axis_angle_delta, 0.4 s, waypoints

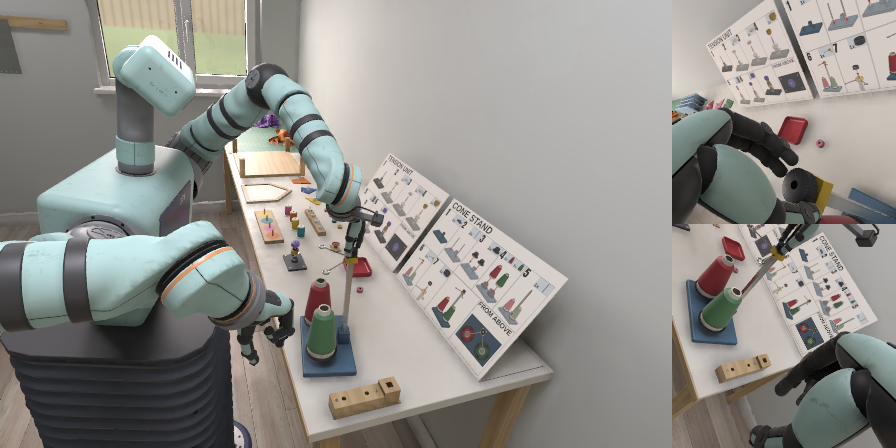R 330 -335 312, 0 0 -100, 69 72 0, 18, tips 13 18 104, 13 61 105, 5 37 62. L 469 -9 280, 0 0 -100, -36 -93 0, 33, tips 13 -17 105, 20 -62 105, 6 -62 105. Base. Camera 377 -724 701, 7 89 -46, 100 -3 8

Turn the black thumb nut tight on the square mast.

right position: 0.1 -0.1 -0.1; rotation: 0.08 -0.16 -0.98 0.9; gripper: 1.8; thumb: 0.0 0.1 0.0; index: 0.0 -0.1 0.0; middle: 0.0 0.0 0.0
left position: 0.1 -0.1 -0.1; rotation: 0.66 0.40 -0.64 0.1; gripper: 2.0; thumb: 0.0 -0.7 0.0; index: 0.0 0.6 0.0; middle: 0.0 0.7 0.0
base: 0.0 0.0 0.0
